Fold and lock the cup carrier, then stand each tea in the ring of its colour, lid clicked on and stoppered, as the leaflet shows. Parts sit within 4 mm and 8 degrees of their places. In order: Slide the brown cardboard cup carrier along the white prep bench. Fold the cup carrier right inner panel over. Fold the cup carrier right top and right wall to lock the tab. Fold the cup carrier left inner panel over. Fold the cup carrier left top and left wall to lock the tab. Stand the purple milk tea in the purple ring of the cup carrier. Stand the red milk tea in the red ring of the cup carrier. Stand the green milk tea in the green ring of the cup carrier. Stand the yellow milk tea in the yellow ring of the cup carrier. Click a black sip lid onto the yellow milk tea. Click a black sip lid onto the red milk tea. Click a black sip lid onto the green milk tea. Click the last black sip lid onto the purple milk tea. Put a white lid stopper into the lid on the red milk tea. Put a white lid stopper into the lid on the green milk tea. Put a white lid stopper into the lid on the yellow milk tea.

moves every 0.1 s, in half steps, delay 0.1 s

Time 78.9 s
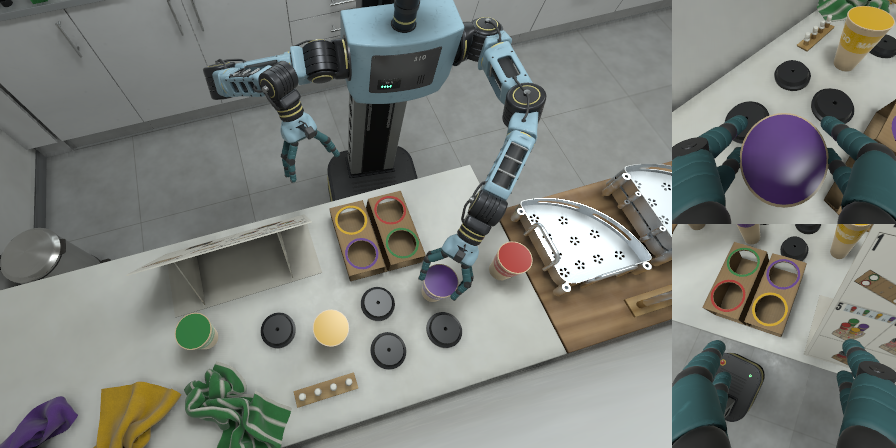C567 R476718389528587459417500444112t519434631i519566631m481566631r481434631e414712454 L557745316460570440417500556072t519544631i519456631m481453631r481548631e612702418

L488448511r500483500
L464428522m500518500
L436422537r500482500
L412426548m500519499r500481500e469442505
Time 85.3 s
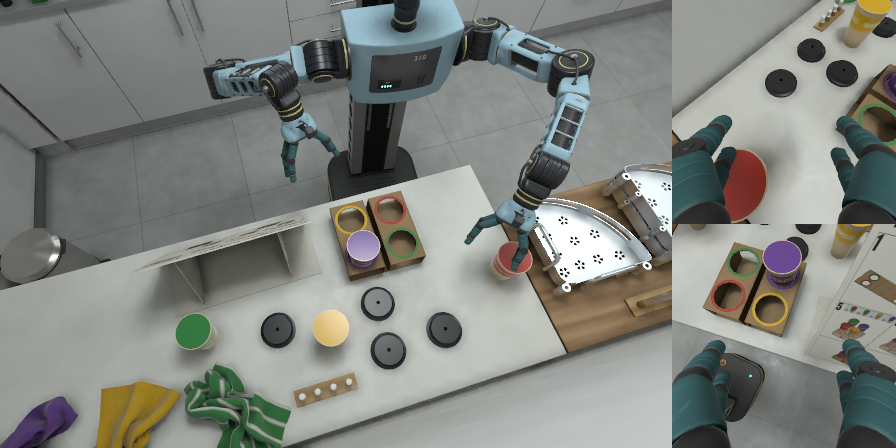C567 R477718389528587459417500444112t519434631i519566631m481566631r481434631e414712454 L591730332464576446417500555103t519560631i519440631m481440631r481559631e639690433

L576518496
L542512500
L518506502501500498500
hold
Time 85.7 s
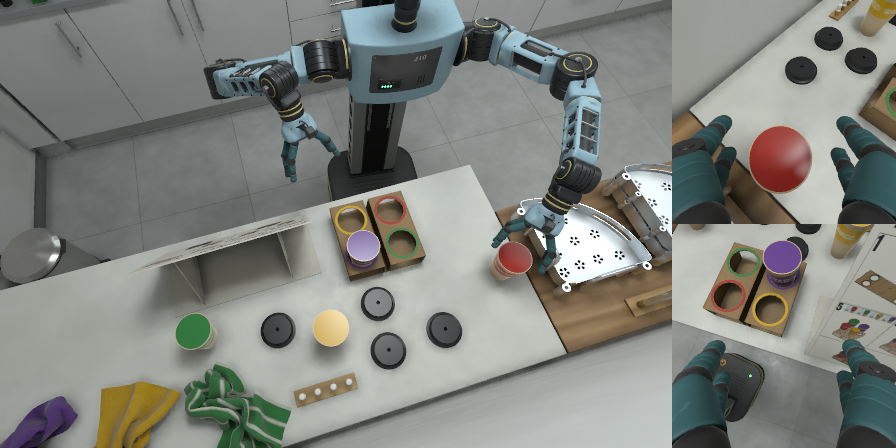C567 R477718389528587459417500444112t519434631i519566631m481566631r481434631e414712454 L605733331464576447417500556103t519560631i519440631m481440631r481559631e642694435

hold
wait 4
L499500502
hold
hold
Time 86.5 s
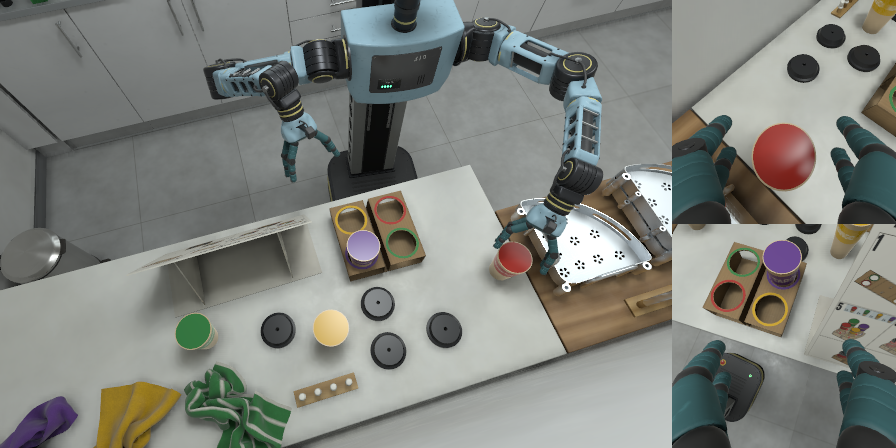C567 R477718389528587459417500444112t519434631i519566631m481566631r481434631e414712454 L606734330464577447417500556103t519560631i519440631m481440631r481559631e642694435

hold
L499512502
L499526504
L499540504
L501548504
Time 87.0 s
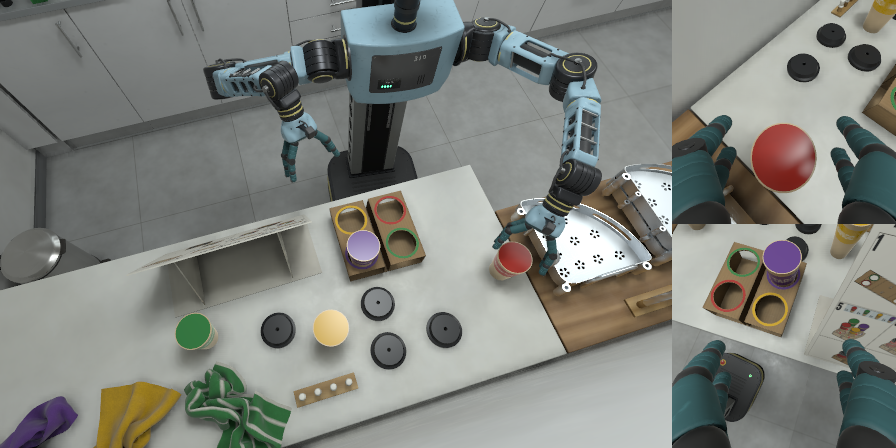C567 R477718389528587459417500444112t519434631i519566631m481566631r481434631e414712454 L606735330464577447417500556103t519560631i519440631m481440631r481559631e642695435

L501548504
L501542504t500494500i500505500m500506500r500495500
L501532504t500488500i500511500m500512500r500489500
Lt500488500i500511500r500489500
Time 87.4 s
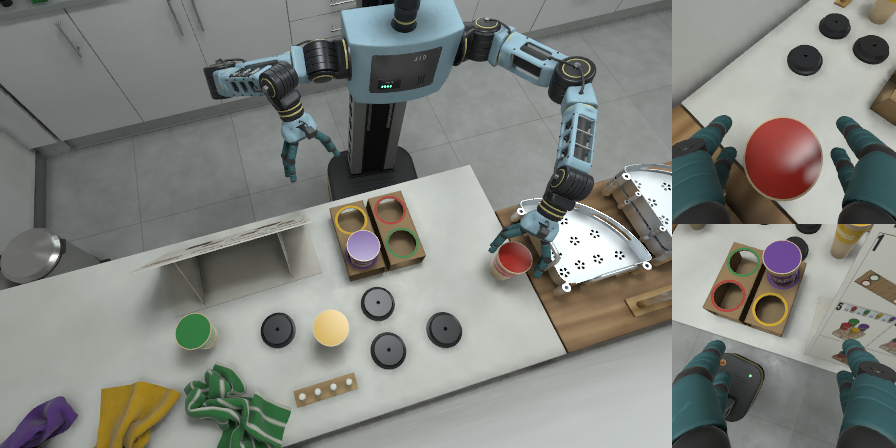C567 R477718389528587459417500444112t519434631i519566631m481566631r481434631e414712454 L606742331464577447417500556101t519559631i519441631m481441631r481559631e643698435

L501508503t500490500i500511500m500511500r500489500
Lt500495500i500504500m500499500r500496500
L499500502t500497500i500504500m500498500r500501500
Lm500504500r500497500
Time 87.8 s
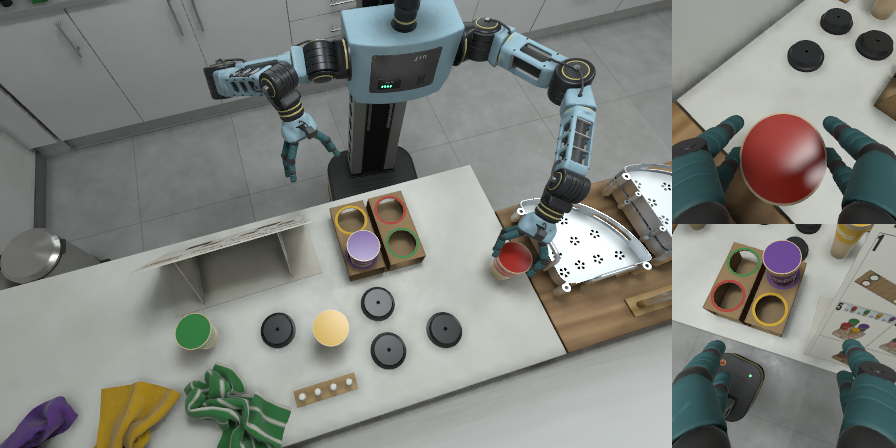C567 R477718389528587459417500444112t519434631i519566631m481566631r481434631e414712454 L606745331464577447417500556076t519545631i519453631m481449631r481549631e643699435

Lt500495500i500507500m500511500r500491500
Lt500491500i500513500m500517500r500485500
Li500512500m500516500r500485500
Lt500503500i500497500m500505500r500496500
Lm500505500r500496500
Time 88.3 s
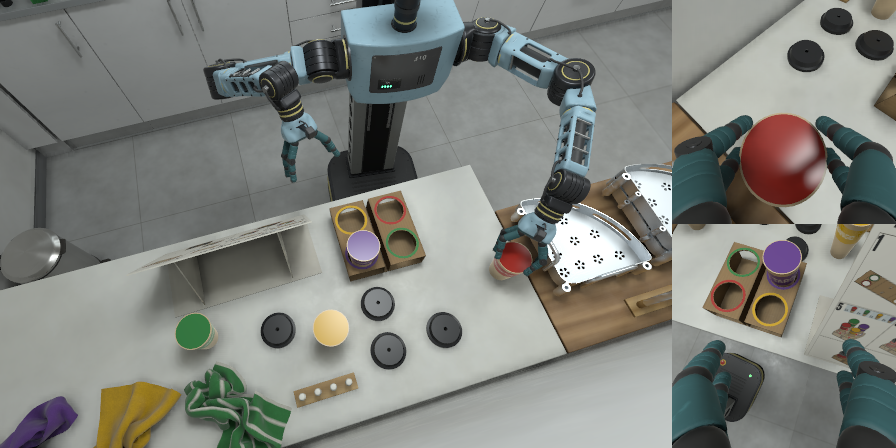C567 R477718389528587459417500444112t519434631i519566631m481566631r481434631e414712454 L606745331464577447417500556058t519537631i519463632m481452631r481547631e643699435

Lm500507500r500495500
Lt500503500m500508500r500494500
Lm500509500r500493500
L499496504m500510500r500492500
L496480507
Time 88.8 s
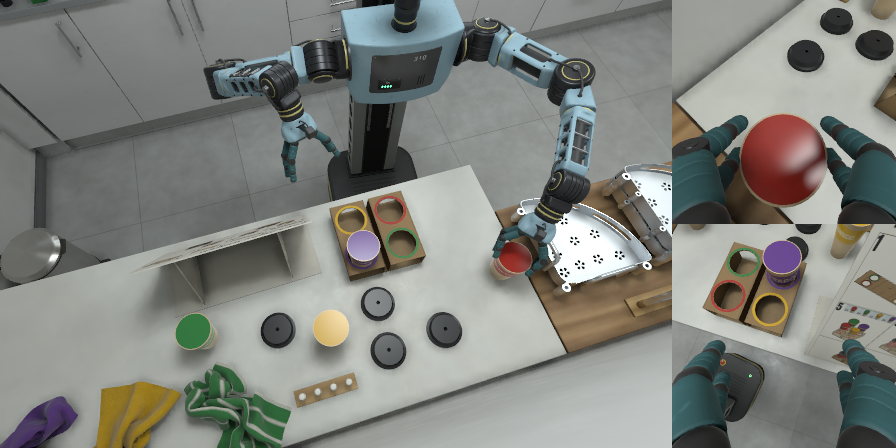C567 R477718389528587459417500444112t519434631i519566631m481566631r481434631e414712454 L606745331464577447417500556071t519544631i519456632m481451631r481548631e643699435

L486464512m500511501r500491500
L456450528m500512501r500490500
L423446547r500489500
L393450563m500513500r500488500e500450515
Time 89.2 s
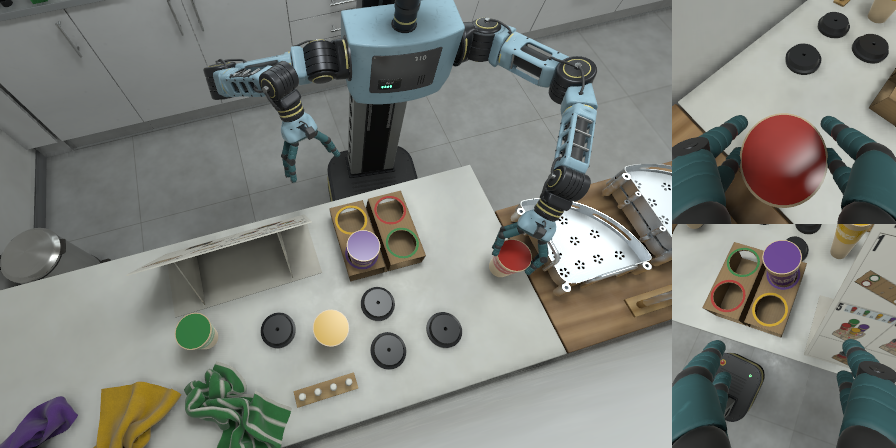C567 R477718389528587459417500444112t519434631i519566631m481566631r481434631e414712454 L604742332464577447417500556072t519544631i519456631m481452631r481548631e644697435

L378454571m500514500r500487500e494446513
L370460575e486446506
L369464577m500515500r500486500e477448501
L368466576r500485500e470448497
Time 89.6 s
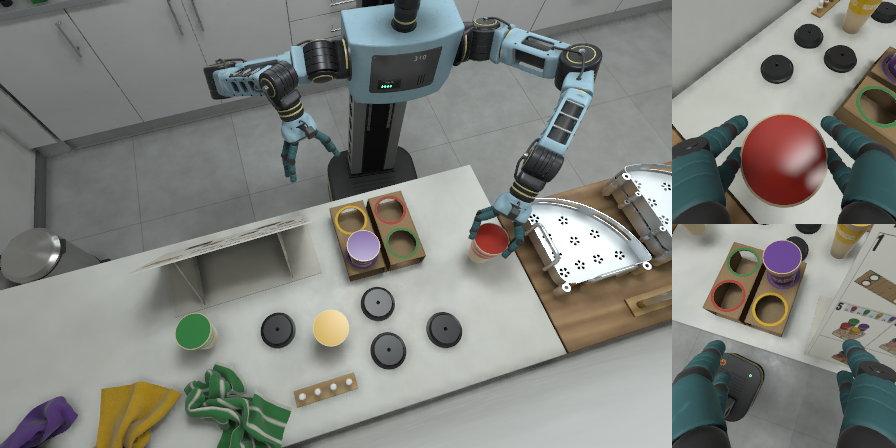C567 R477718389528587459417500444112t519434631i519566631m481566631r481434631e414712454 L587735341465577446417501555072t519544631i519456631m481452631r481548631e643689438

L368470576m500516500r500484500e461448492
L368470576m500517500
L368474576r500483500
L368474576m500518499r500482500
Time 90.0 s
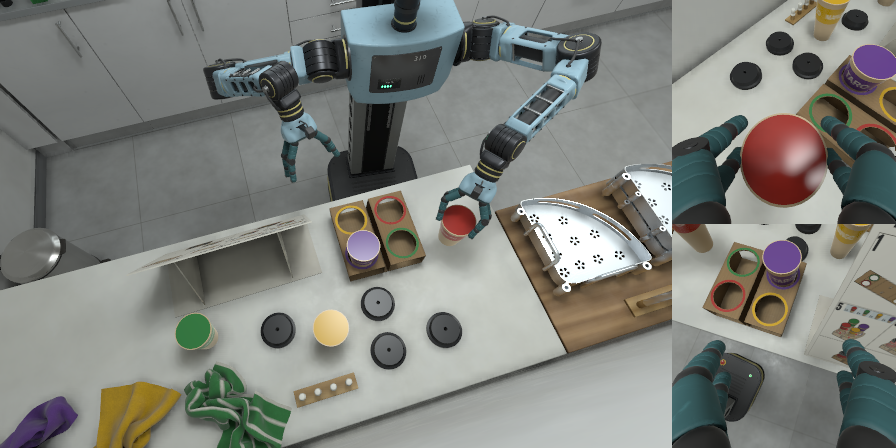C567 R477718389528587459417500444112t519434631i519566631m481566631r481434631e414712454 L566730352465577446417501555072t519544631i519456631m481453631r481548631e638681437

L366476576m500519499r500481500
L366478576e421452484
L370482575m500520499r500480500e416456487
L388494566r500479500e422464488
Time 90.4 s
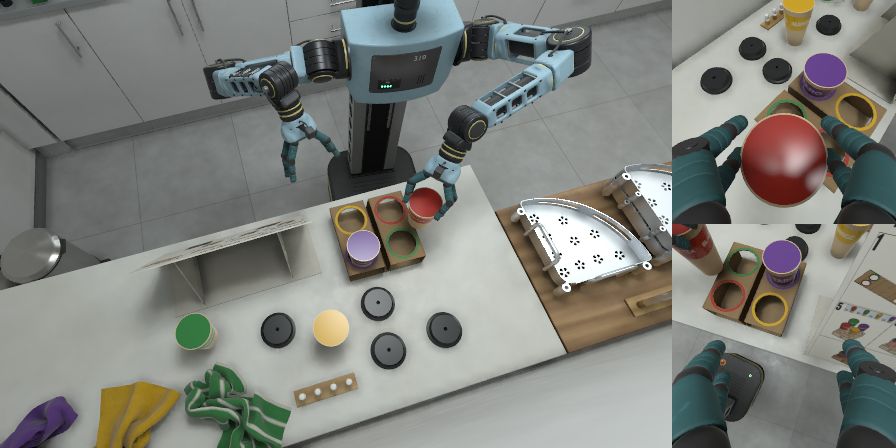C567 R477718389528587459417500444112t519434631i519566631m481566631r481434631e414712454 L545726363465577446417500556072t519544631i519456631m481453631r481548631e628673435

L413502552m500521499
R503498503 L448504534r500478499
Lm500522499r500477499
Lm500522498
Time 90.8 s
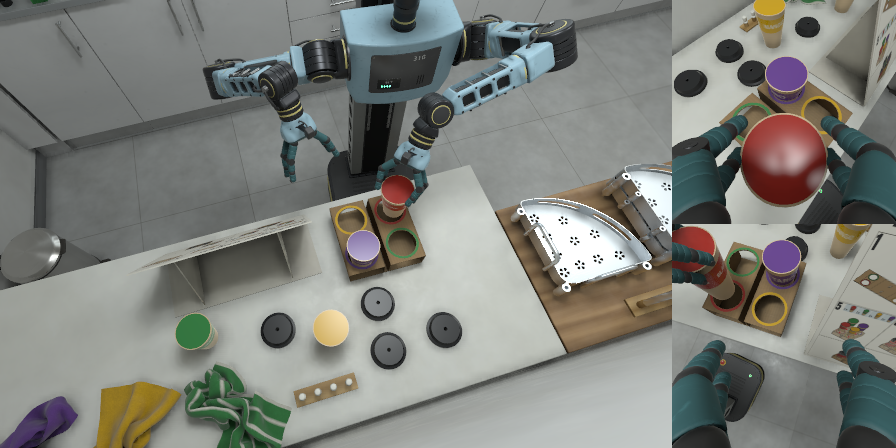C567 R476718389528587459417500444112t519434631i519566631m481566631r481434631e414712454 L530726371465577447417500556072t519544631i519456631m481453631r481548631e617668433

L498498506m500523498r500476499
hold
Lm500524498r500475498
Lm500525498r500474498
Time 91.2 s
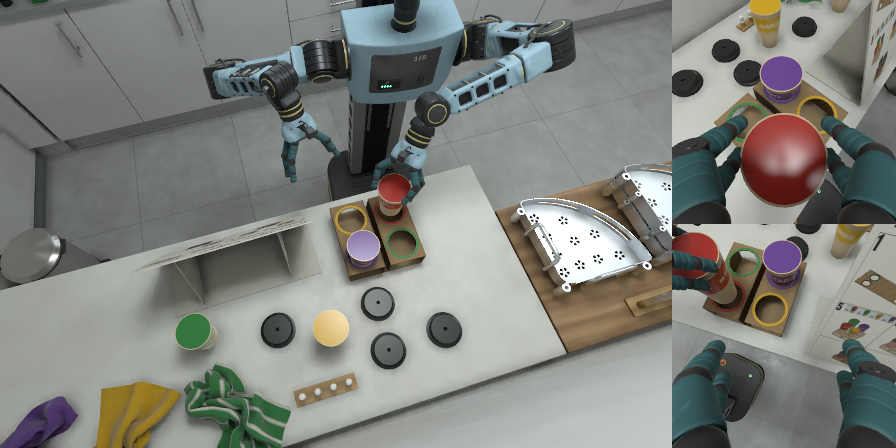C567 R477718389528587459417500444112t519434631i519566631m481566631r481434631e414712454 L528727372464577447417500556072t519544631i519456631m481453631r481548631e616668433

Lr500473498
hold
L505508504m500526498r500472498
L506524506m500527497r500472497
L506546506r500471497
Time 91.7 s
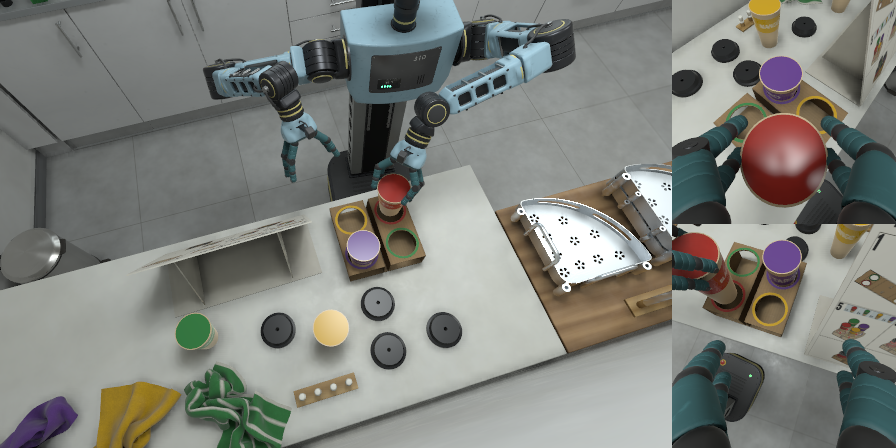C567 R477718389528587459417500444112t519434631i519566631m481566631r481434631e414712454 L528727372464577447417500556072t519544631i519456631m481453631r481547631e616668433

L505566506m500528497
L505572506r500470497
L503568505m500529497
L503556505m500530496r500469496
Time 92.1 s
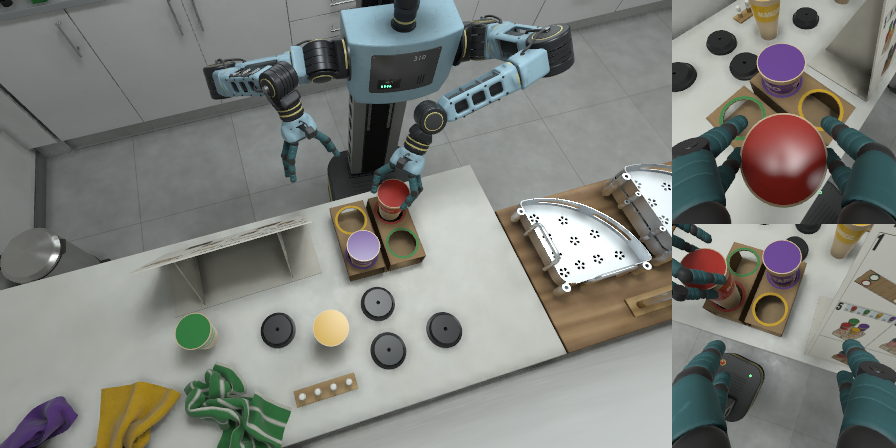C567 R477718389528587459417500444112t519434631i519566631m481566631r481434631e414712454 L529735373464577447417500556072t519544631i519456631m481453631r481547631e616671431

L503544505t500502500i500497500m500528497r500471497
L503530505t500514500i500486500m500516502r500482502
Lt500516500i500484500m500512504r500487504
Lm500510504r500489504
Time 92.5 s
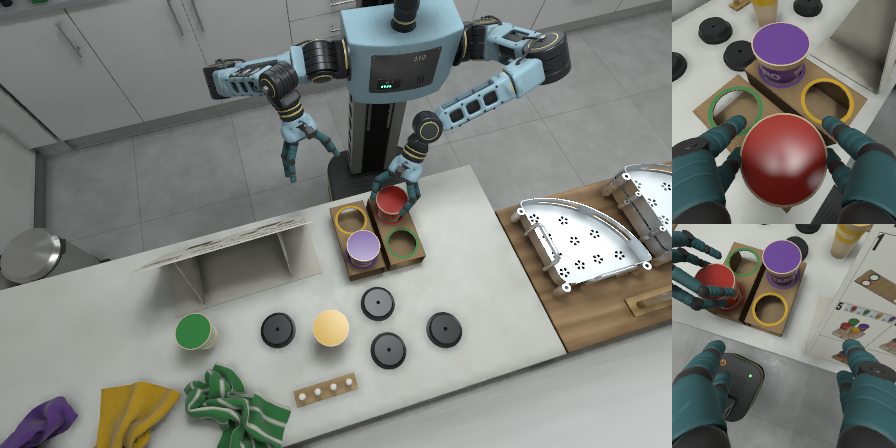C567 R477718389528587459417500444112t519434631i519566631m481566631r481434631e414712454 L529744373464577447417500556079t519548631i519453632m481452631r481547631e615673429

Lm500509503r500492503
Lm500507502r500494502
Lm500505502r500497502
Lm500503501r500499501
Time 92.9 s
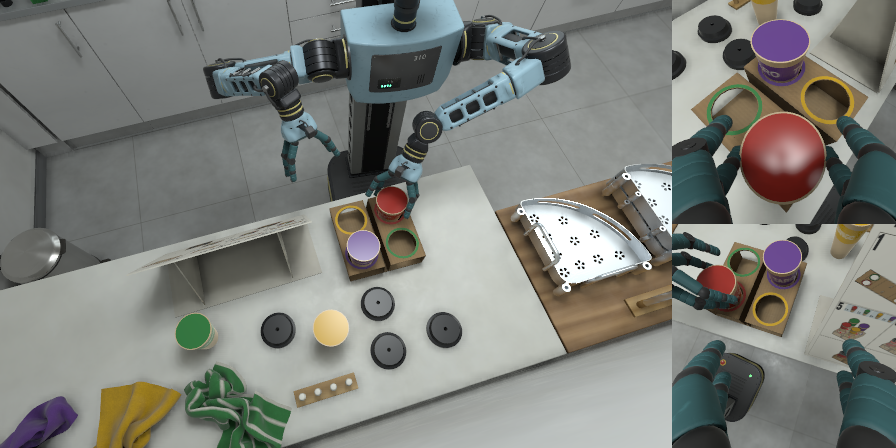C567 R477718389528587459417500444112t519434631i519566631m481566631r481434631e414712454 L529744373464577447417500556103t519560631i519440632m481451634r481548634e615673429

Lm500501500r500501500
Lm500499500r500502500
Lm500497500r500504499
Lm500495499r500506498
Lm500494498r500508497
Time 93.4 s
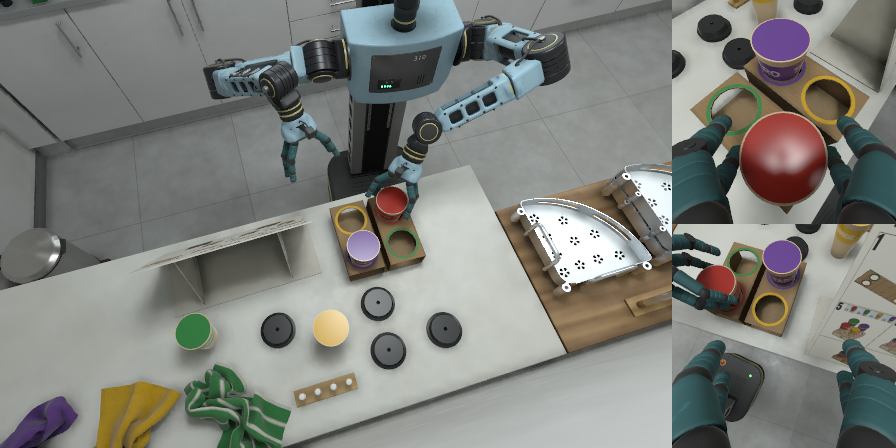C567 R477718389528587459417500444112t519434631i519566631m481566631r481434631e414712454 L529744373464577447417500556104t519560631i519440632m481448634r481552634e615674429

Lm500493498r500507498
Lm500494498r500505498
hold
hold
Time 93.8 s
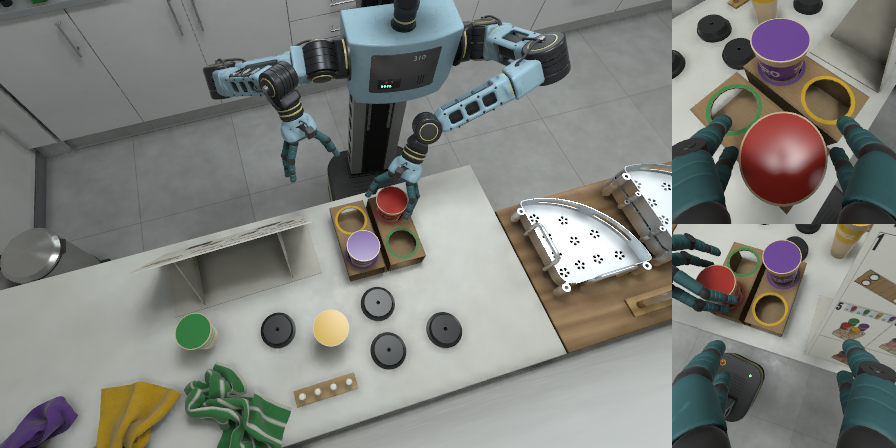C567 R477718389528587459417500444112t519434631i519566631m481566631r481434631e414712454 L529744373464577447417500556104t519560631i519440632m481441632r481559632e615674429

hold
hold
hold
L502500501
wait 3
L503482503e500488506
L505464506
L516444517503506499500
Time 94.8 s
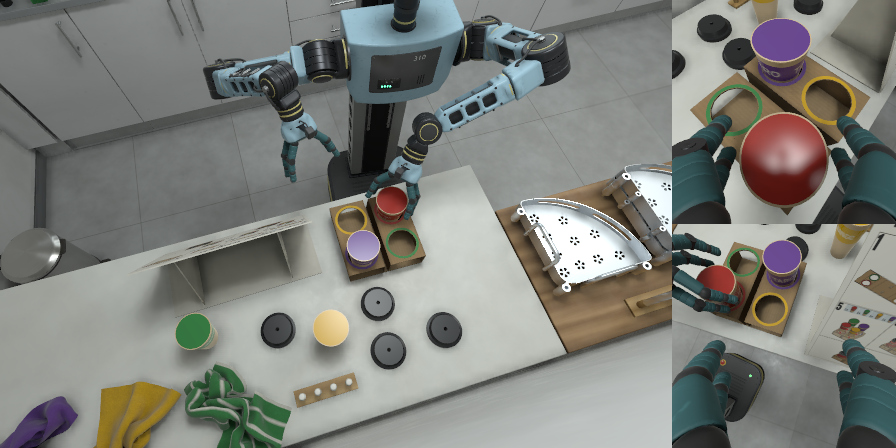C567 R477718389528587459417500444112t519434631i519566631m481566631r481434631e414712454 L529744373464577447417500556104t519560631i519440632m481440631r481560631e615673429

L530434532505514497500
L555428559508522494500
L581424582511528493500
L599426600511530491500
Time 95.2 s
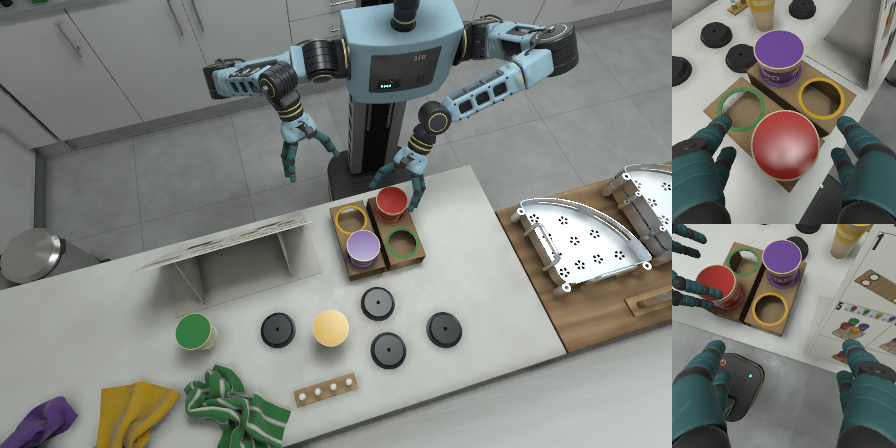C567 R476718389528587459417500444112t519434631i519566631m481566631r481434631e414712454 L533735376463578450420500560104t519560631i519440632m481440631r481560631e621670433

L609428607512528489500
L609432609512526487500
L604438603512522487500
L588452588512518489500e573520577
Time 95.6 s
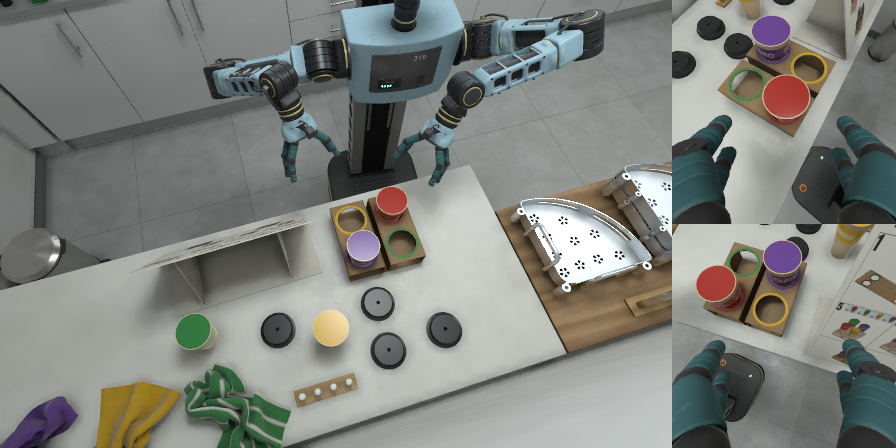C567 R477718389528587459417500444112t519434631i519566631m481566631r481434631e414712454 L548724391460582459429501571104t519560631i519440632m481440631r481560631e639671445

L569468567511514491500
L543482543509510492500
L522492524506506495500
hold
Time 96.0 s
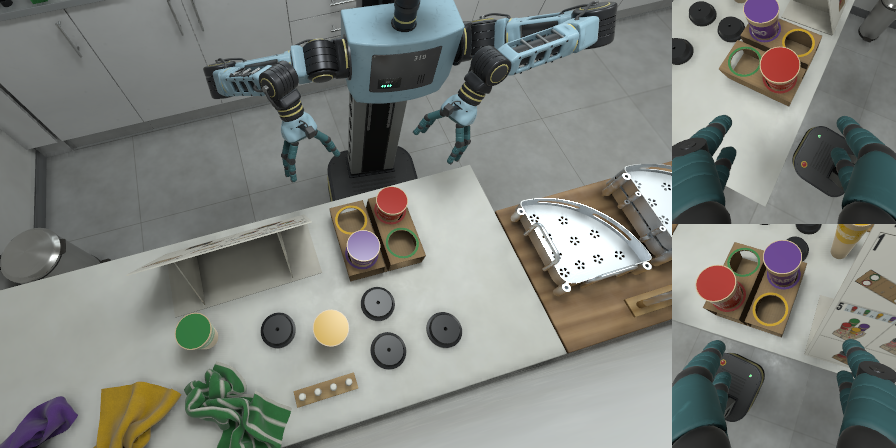C567 R477718389528587459417500444112t519434631i519566631m481566631r481434631e414712454 L560718403461586467436500577104t519560631i519440632m481440631r481560631e650674456

hold
hold
hold
R501496503 L503496503
R501490503e499486502 L501490503e500490500
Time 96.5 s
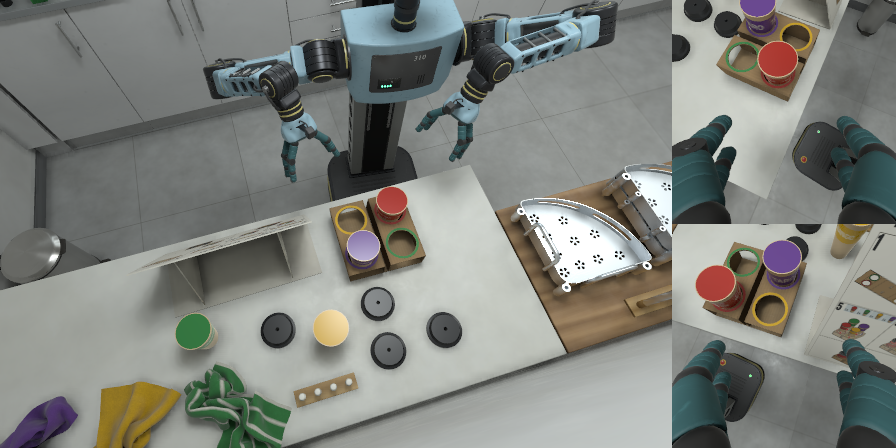C567 R477718389528587459417500444112t519434631i519566631m481566631r481434631e414712454 L561718404461587468437500577104t519560631i519440632m481440631r481560631e650674457

R501478503e499476502 L501478503e500478500
R501464503e499462502 L501466503e500464500
R501452503e500450500 L501452503e500452500
R501438503e501440498 L501440503e500444500
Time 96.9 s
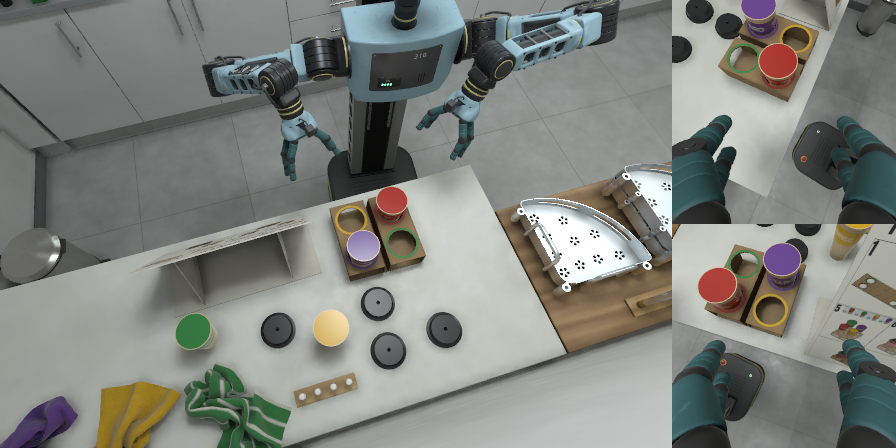C567 R477715389528587459417500444112t519434631i519566631m481566631r481434631e414709454 L561715404461587468437500577104t519560631i519440632m481440631r481560631e650672457

R501428503e501432496 L501428503e498438499
R501426503e501430496 L501426503e498438499
R501430503e501434498 L501430503e498438499
R501436503e501438498 L501436503e498440499
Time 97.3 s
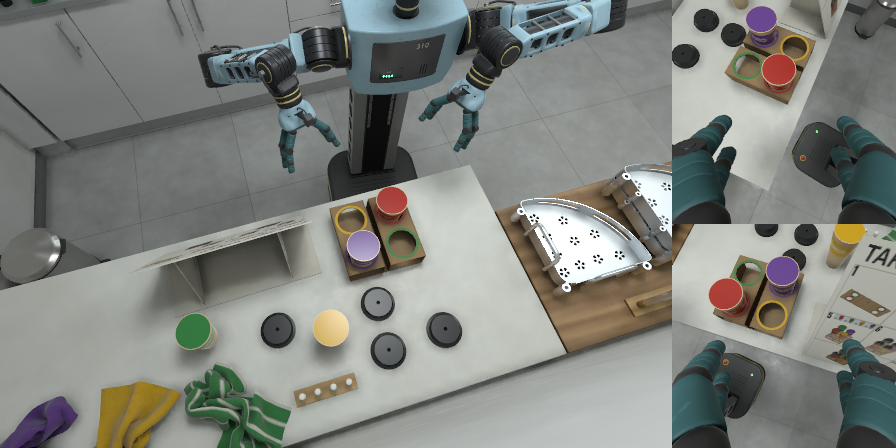C567 R477705389528587459417500444112t519434631i519566631m481566631r481434631e414700454 L561705404461587468437500577104t519560631i519440632m481440631r481560631e650663457

R501442503e500442500 L501442503e500442500
R501442503e500442500 L501442503e501442498
R501440503e500440500 L501440503e501440498
R501436503e500438500 L501438503e501438498
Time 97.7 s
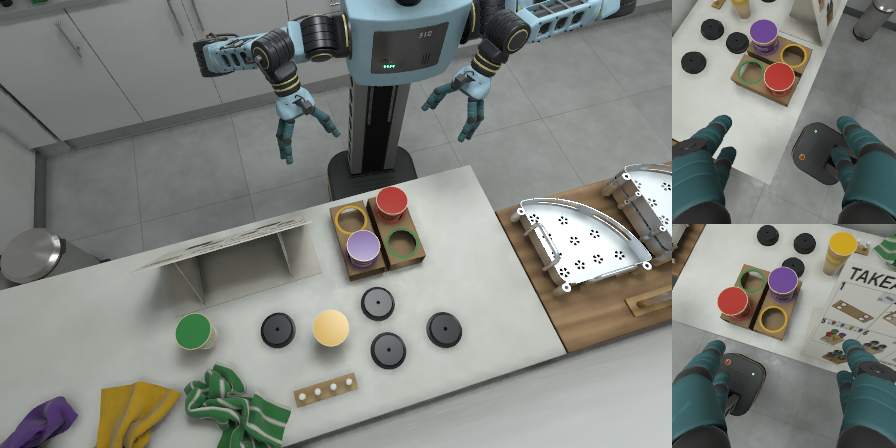C567 R477696389528587459417500444112t519434631i519566631m481566631r481434631e414690454 L561696404461587468437500577104t519560631i519440632m481440631r481560631e650654457

R501436503e500436500 L501438503e500436500
R501436503e500436500 L501438503e500438500
R501438503e500438500 L501438503e498440499
R501440503e500442500 L501440503e498442499
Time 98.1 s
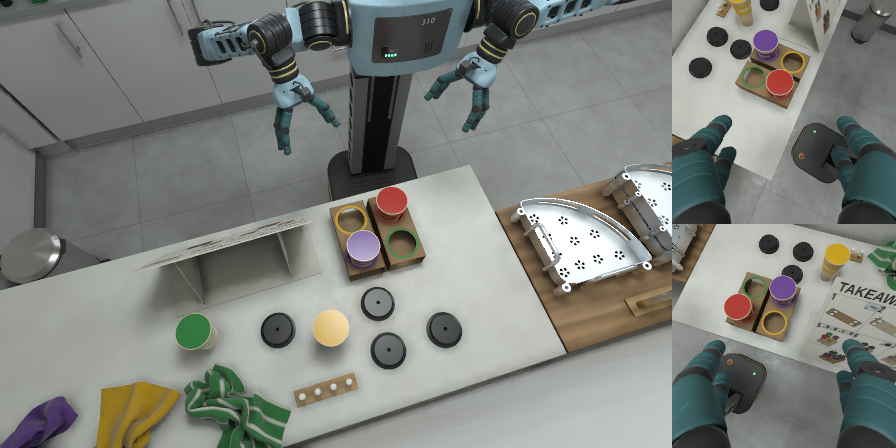C567 R477687389528587459417500444112t519434631i519566631m481566631r481434631e414681454 L561687404461587468437500577104t519560631i519440632m481440631r481560631e650644457

R501442503e500442500 L501442503e500444500
R501444503e500444500 L501444503e501444498
R501442503e500442500 L501442503e501442498
R501440503e500440500 L501440503e501440498
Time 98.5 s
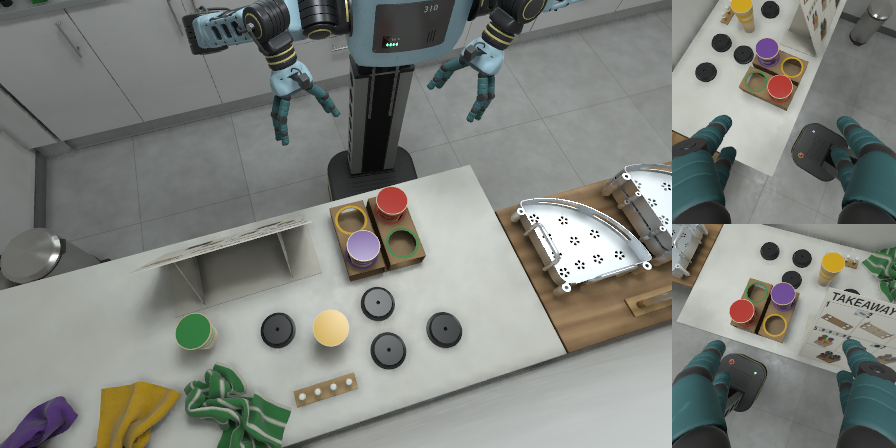C567 R477678389528587459417500444112t519434631i519566631m481566631r481434631e414672454 L561678404461587468437500577104t519560631i519440632m481440631r481560631e650635457

R501436504e500438500 L501438503e500438500
R501438504e500438500 L501438504e500438500
R501442504e499442502 L501444504e500440500
R501452503e499448504 L501454504e501444498
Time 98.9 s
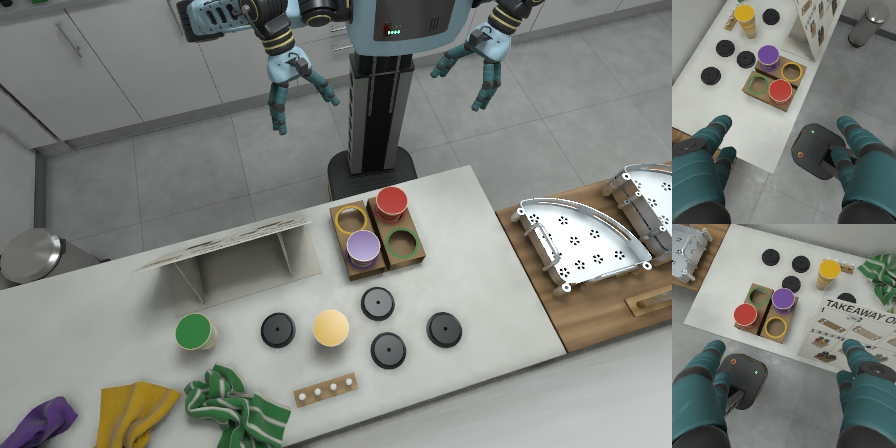C567 R477668389528587459417500444112t519434631i519566631m481566631r481434631e414663454 L561668404461587468437500577104t519560631i519440632m481440631r481560631e650626457

R501466503e499462502 L501466503e501458498
R501480503
hold
hold
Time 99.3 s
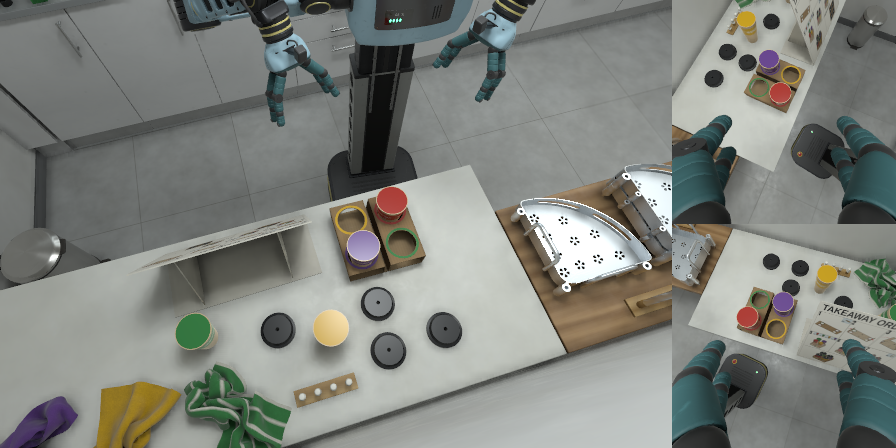C567 R477663389528587459417500444112t519434631i519566631m481566631r481434631e414656455 L561663404461587468437500577104t519560631i519440632m481440631r481560631e650619457

hold
hold
B500498501
B502491504
B504481507
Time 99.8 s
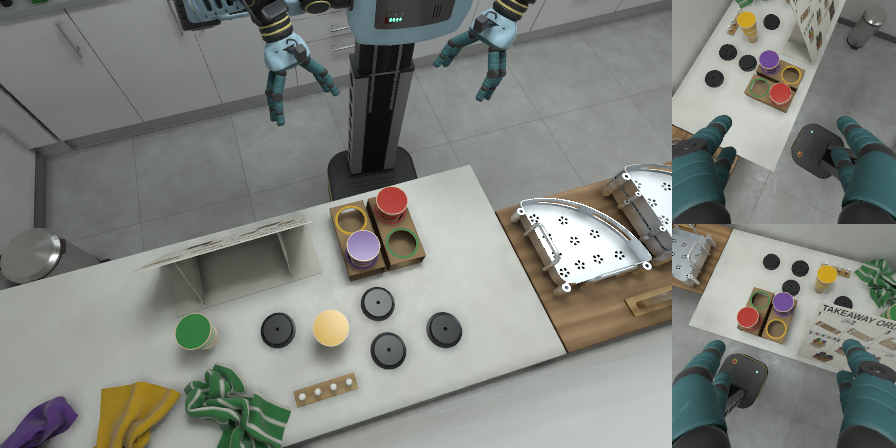C567 R477662389528587459417500444112t519434631i519566631m481566631r481434631e414656454 L561662404461587468437500577104t519560631i519440632m481440631r481560631e650618457

B507471511
B509462515
B511454519
B513448521
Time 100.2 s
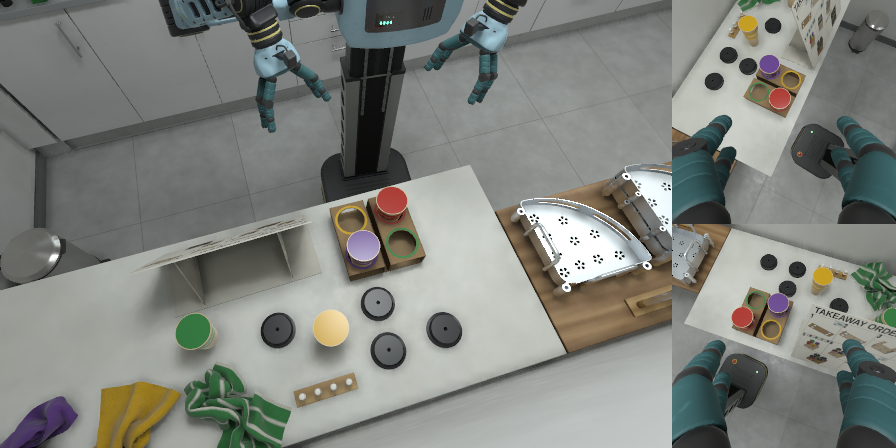C567 R470662383529587460419500441112t519434631i519566631m481566631r481434631e405656447 L554662401462586467434500575104t519560631i519440632m481440631r481560631e641618456

B514443523
B515440524
B515438525
B515439524
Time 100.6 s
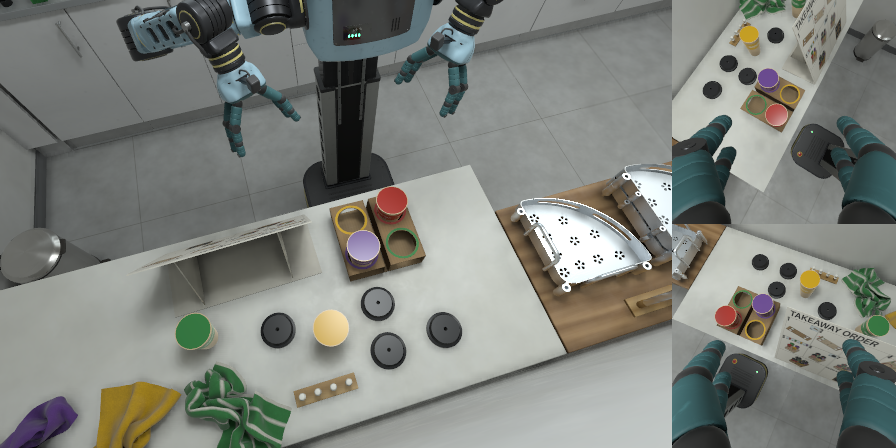C567 R455662369532587462423500436112t519434631i519566631m481566631r481434631e387656429 L538662393464587465430500571104t519560631i519440632m481440631r481560631e622618453

B515441524
B514445522
B512450520
B510457517
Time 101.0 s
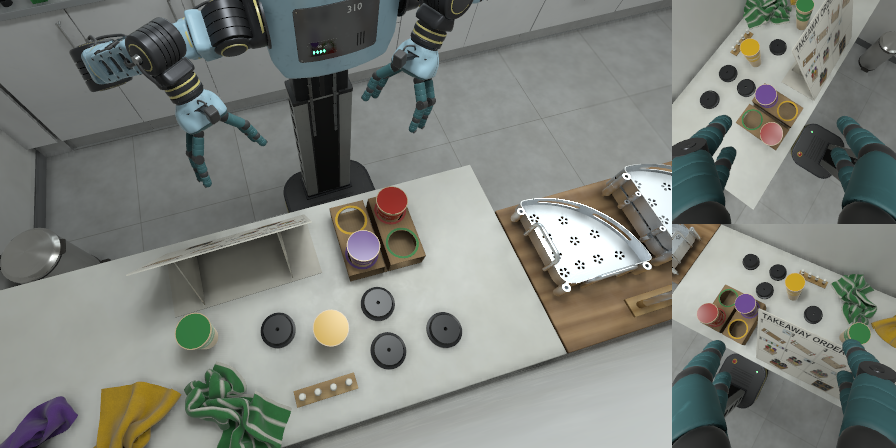C567 R440662354535587464428500431112t519434631i519566631m481566631r481434631e368656409 L521662382467587463425500566104t519560631i519440632m481440631r481560631e601618449

B508466514
B506475510
B503486506
hold
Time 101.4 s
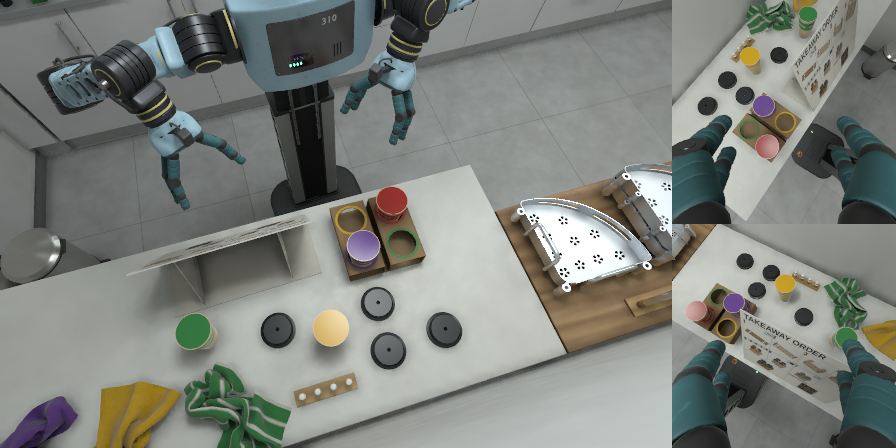C567 R432662344536587466430500428112t519434631i519566631m481566631r481434631e358656396 L512662376469587461422500563104t519560631i519440632m481440631r481560631e589619446

hold
hold
hold
hold
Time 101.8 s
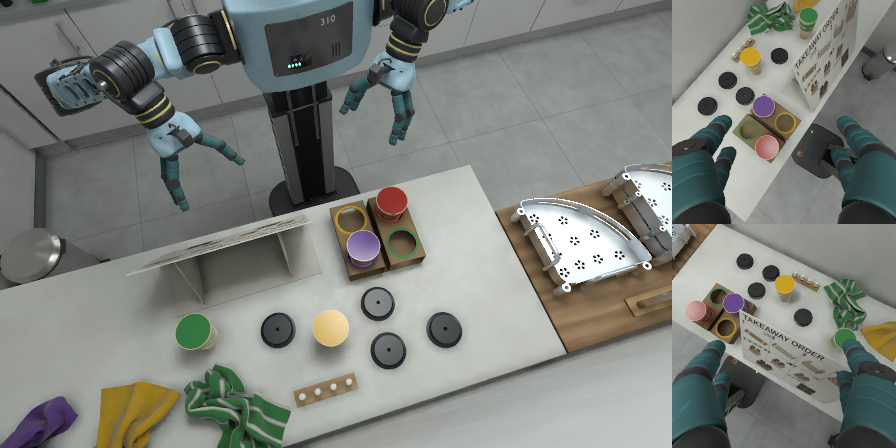C567 R433662344536587465431500428112t519434631i519566631m481566631r481434631e357656395 L512662376469587461422500563104t519560631i519440632m481440631r481560631e588619446

R489500491502492501500 L513500505
R484500484503482504500t500505500i500495500m500495500r500505500 L540502515
R471506470504466505500 L580520529
R461514455503452506500t500505500i500495500r500505500 L612544542500498500500
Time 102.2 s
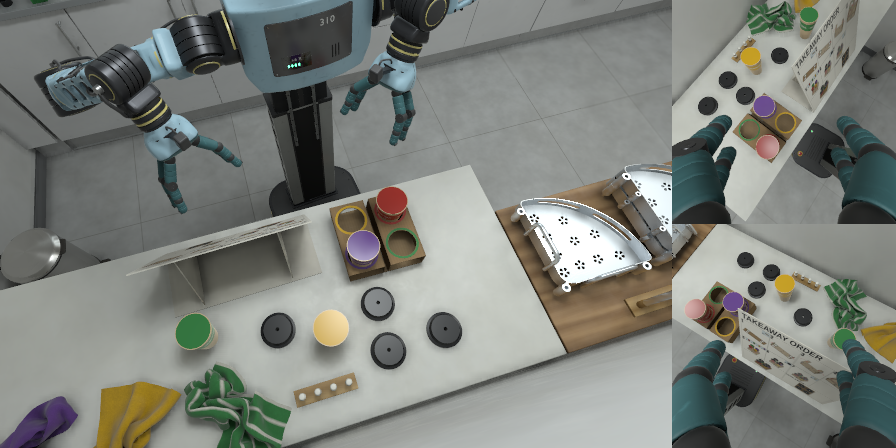C567 R431662342537587467433500426112t519435631i519565631m481565632r481435631e357656395 L513662376469587461422500563104t519560631i519440632m481440631r481560631e589620447

R449528440505442507500t500503501i500495502m500496501r500506502 L635568550
R438540427504436509500t500513502i500480503m500481503r500520503 L642584554
R430556415503434511500t500500499i500500499m500499500r500500499 L643592556
R425568405500434512500t500497499m500503498r500496498 L640598557
